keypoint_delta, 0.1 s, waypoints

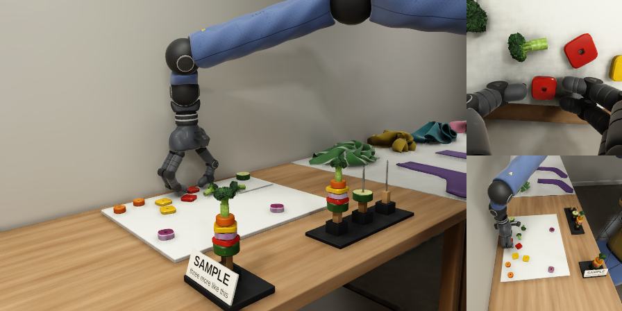R -126 329 1101, 1 100 1, -79 1 -62, 43, tips 0 -34 159, 15 32 160, -15 32 160. Camera 349, -1 21 98, 100 4 0

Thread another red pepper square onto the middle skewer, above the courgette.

R499510500496500497504499502t500499499i500500500m500500500
